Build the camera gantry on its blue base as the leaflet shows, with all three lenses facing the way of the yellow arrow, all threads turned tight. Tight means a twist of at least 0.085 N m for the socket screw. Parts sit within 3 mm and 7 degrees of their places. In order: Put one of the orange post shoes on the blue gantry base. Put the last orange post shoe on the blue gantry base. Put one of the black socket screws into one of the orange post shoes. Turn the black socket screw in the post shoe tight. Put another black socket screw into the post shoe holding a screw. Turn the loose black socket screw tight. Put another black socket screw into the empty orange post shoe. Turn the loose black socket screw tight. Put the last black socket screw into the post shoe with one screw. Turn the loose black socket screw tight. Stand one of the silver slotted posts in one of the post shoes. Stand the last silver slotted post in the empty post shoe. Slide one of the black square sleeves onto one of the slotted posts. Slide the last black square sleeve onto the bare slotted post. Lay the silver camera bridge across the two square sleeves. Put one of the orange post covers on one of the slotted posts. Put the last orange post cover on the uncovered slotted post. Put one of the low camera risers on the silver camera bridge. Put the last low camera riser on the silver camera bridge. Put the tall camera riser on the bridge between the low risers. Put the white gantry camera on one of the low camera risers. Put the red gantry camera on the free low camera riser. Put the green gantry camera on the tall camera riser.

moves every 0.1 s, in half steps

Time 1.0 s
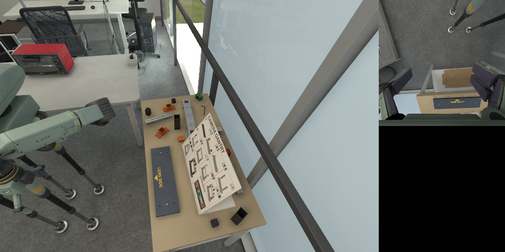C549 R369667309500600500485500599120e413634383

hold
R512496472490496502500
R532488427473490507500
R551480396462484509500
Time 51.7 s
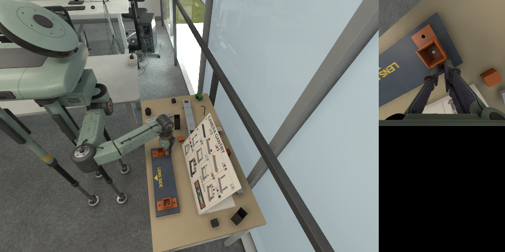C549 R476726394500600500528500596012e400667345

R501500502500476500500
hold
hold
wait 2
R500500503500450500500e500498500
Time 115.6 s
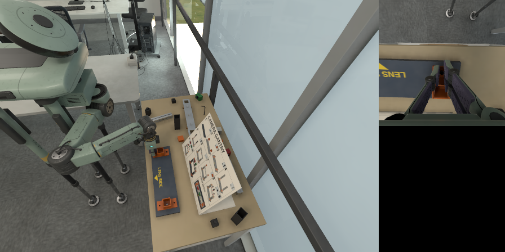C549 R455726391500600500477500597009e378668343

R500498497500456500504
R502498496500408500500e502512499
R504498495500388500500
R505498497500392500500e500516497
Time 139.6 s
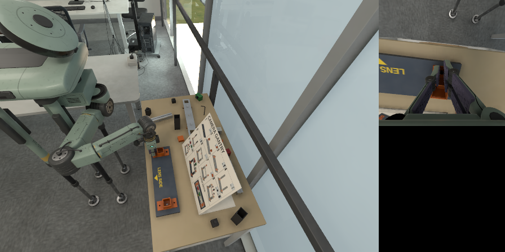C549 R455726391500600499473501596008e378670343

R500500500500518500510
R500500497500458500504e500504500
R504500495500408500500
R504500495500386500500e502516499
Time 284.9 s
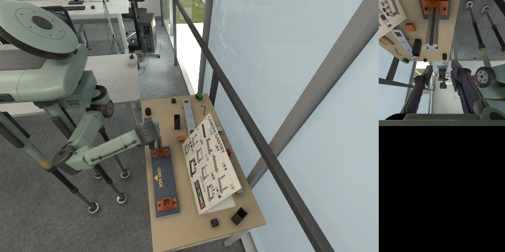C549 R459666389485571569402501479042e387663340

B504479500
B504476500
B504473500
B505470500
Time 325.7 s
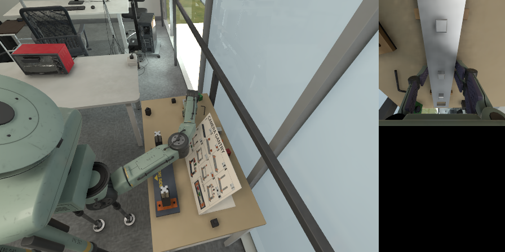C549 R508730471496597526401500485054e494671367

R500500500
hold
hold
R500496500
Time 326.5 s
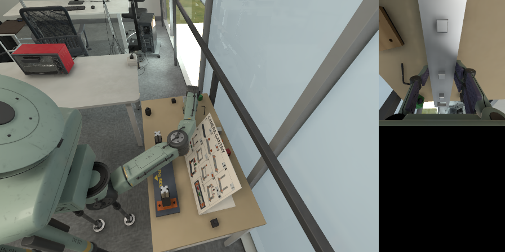C549 R508719471496597525401500485053e493665367

R497366492e486436505
R495370486500498500500e484440501
R492372479e485440493
R489378466e492440481
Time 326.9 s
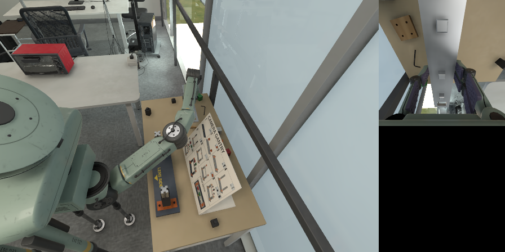C549 R507691468496597525401500484053e490652366

R483386444e510442452
R475408420500498500500e525450421
R467444396e544478399
R463474382500498503500
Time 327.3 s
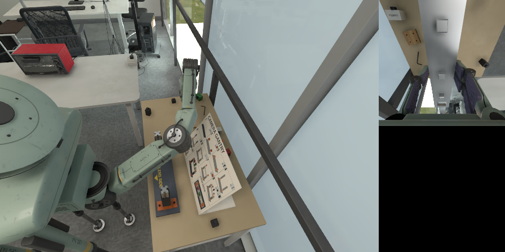C549 R502672452497597526401501484053e496642351

R462492375500498503500
R459496372
R459498375497496502500e519504384
R459500372e511504383
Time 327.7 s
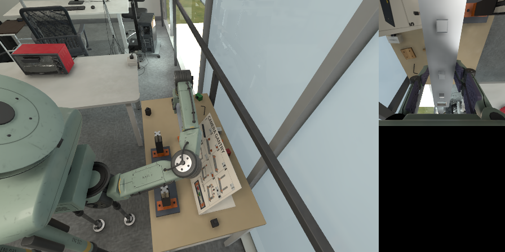C549 R494670424496596526402501482053e503643324

R461500374e503508386
R459500372e497514385
R459500372498498501500e490518388
R460500377e481516389
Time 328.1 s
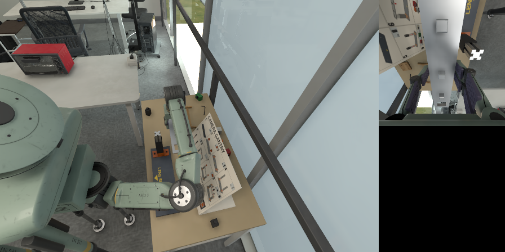C549 R486671397496596526402501481053e503645299

R461500374500498503500e467512384
R460500377498498504500e464520389
R461506374e460536391
R463514384498498501500e460550401
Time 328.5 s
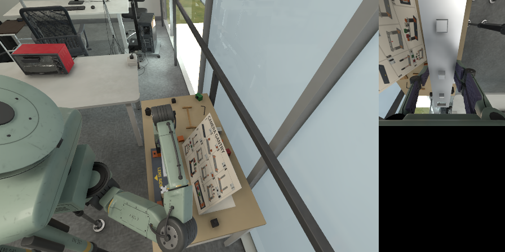C549 R477671370495597526402501480053e496650274

R471530410e465552422
R481540442e475548447
R490528472e487528475
R497510492e496510491
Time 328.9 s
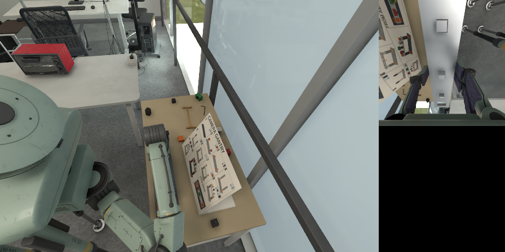C549 R473678356495597525402501479053e490660261

hold
hold
R500498500
R500500500
R500504500
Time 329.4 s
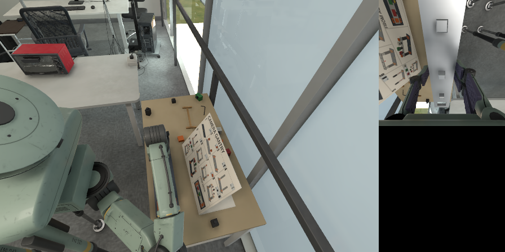C549 R473678356495597525402500479053e490660261

R502506499
R502508499
R500508500
R500508500
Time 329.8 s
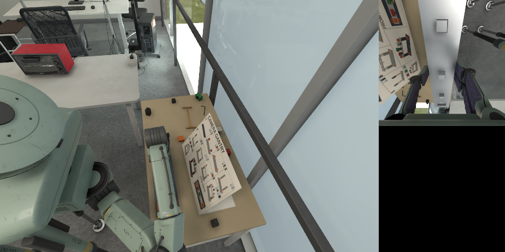C549 R473681356495597525402500479053e490662261

R499508498
R499508498
R500508500
R500508500
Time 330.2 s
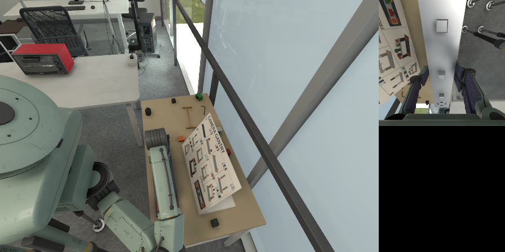C549 R473683356495597525402500479053e490663260

hold
hold
hold
R500518500
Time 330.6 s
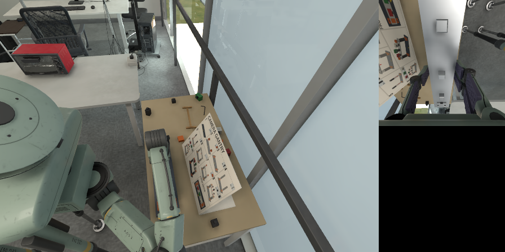C549 R473684356495597525402500479053e490664260

R500538500
R500542500
R500534500e495520489
R499522498e496512491
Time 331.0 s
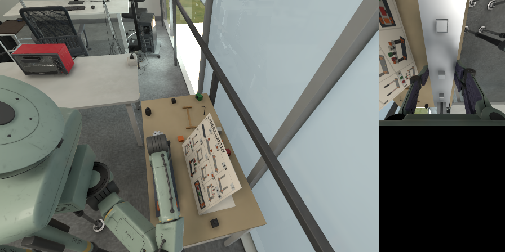C549 R473692356495597525402500479053e490670259

R499512498500500500512e497506495
hold
hold
hold
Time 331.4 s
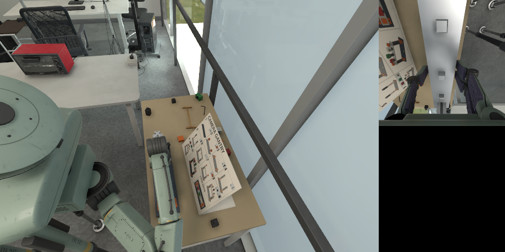C549 R473694356495597525402500479065e489670258

hold
hold
R500496500
R501476494
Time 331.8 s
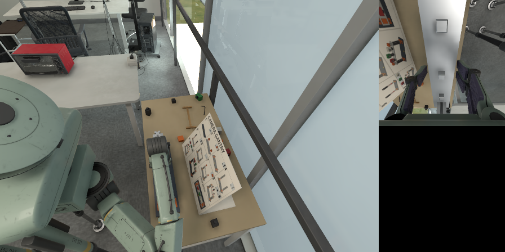C549 R473693355495597525402500479066e489670258

R503454493
R508432511497498500500
R516422540492498499500e529416555
R524444576489498498500e540408589
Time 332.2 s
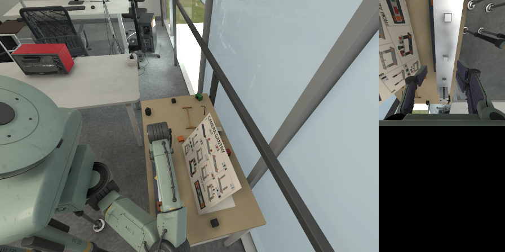C549 R476678361496598522402500478066e492659264

R530472606486498498494e546416614
R534490618485498496500e542428629
R534498618484498494500e530438633
R534500618484498494500
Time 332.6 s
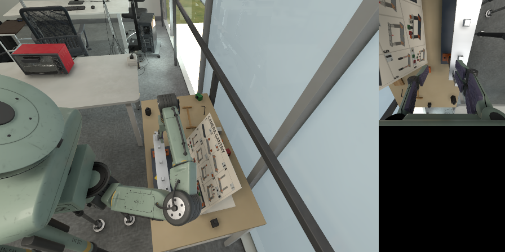C549 R482676386497600509403499476060e500642292

R534502618484498494500
R534510618483498493500
R534524615483498493500e494484641
R531548603483498493500e491502623
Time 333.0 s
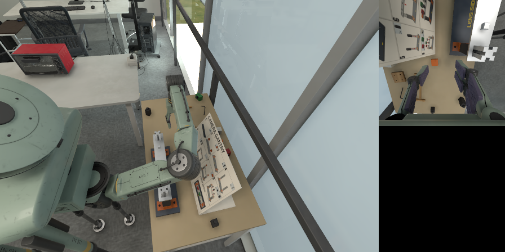C549 R489679411501600494403499475060e501637323

R526570589484498491500e492522611
R520596567485498493500e497538590
R515612546485498496500e501548568
R510624528487498495500e503554554
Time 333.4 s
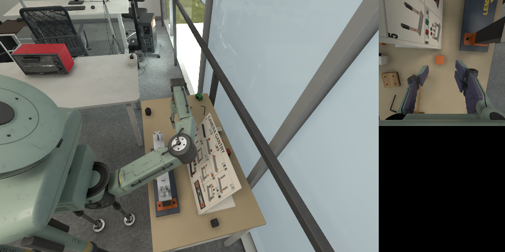C549 R493700424504598482404499473060e499644345

R506620515488498494500e505552538
R503604505490498497500e505548528
R501580502493500497500e504536519
R500542500
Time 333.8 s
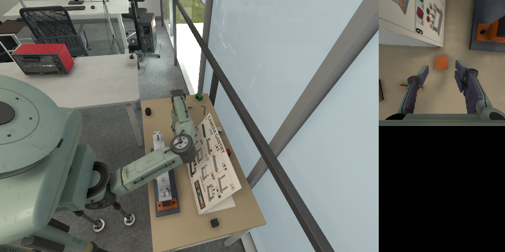C549 R493720426507597475404500473060e500654351

hold
R500502500
hold
hold
hold
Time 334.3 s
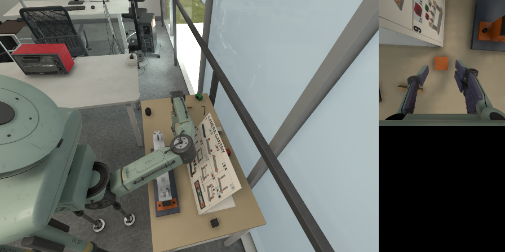C549 R493721426507597475404500473060e500655351

R504520495500498500500
R505540489500496500500
R504542488
R503532490500500500468
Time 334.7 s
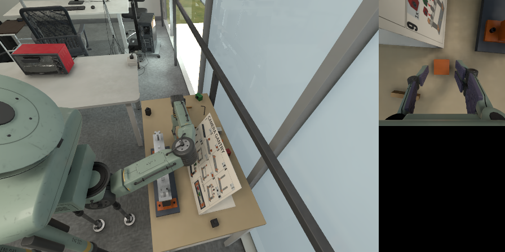C549 R494727424508597475404500471060e501658350

R502518496
hold
hold
hold
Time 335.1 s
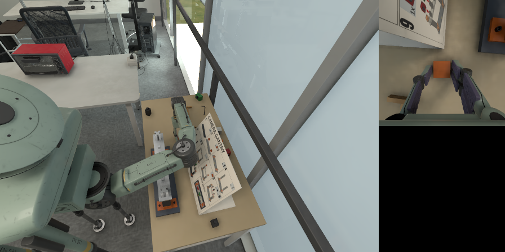C549 R494730424508597475404500471040e502660350

hold
hold
hold
R500496500
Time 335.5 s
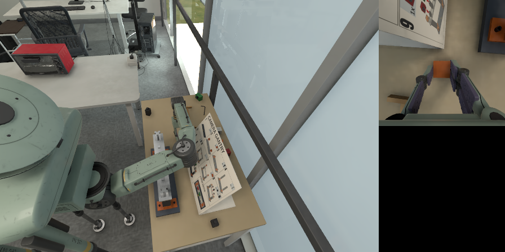C549 R494730424508597475404500471036e502660350

R500476500501502502500e497484500
R499452498501510502500e495470493
R493426493504526499500e497460485
R486412488506542498500e497454475
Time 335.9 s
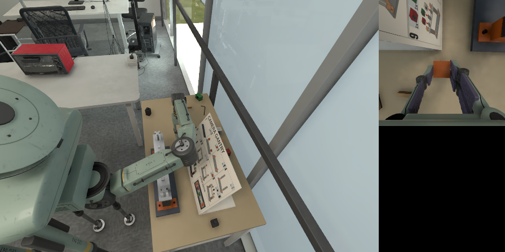C549 R493720423505597477402501480036e501654348

R481406479506552498500e496450466
R474412474506556501500e497452461
R471422469506558501500e496454456
R468426464504558502500e494454453
